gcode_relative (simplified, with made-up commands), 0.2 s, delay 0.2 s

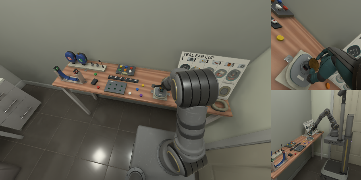R 486 61 834, -1 -1 -100, 99 -11 0, 21, tips 14 15 91, 14 62 92, 5 37 55. Base. Camera 9 173 1475, 54 10 -83, 19 -98 0

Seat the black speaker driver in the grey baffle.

G91 G1 X0.0 Y0.0 Z0.0 A0.0 B0.0 C0.0 S6.5
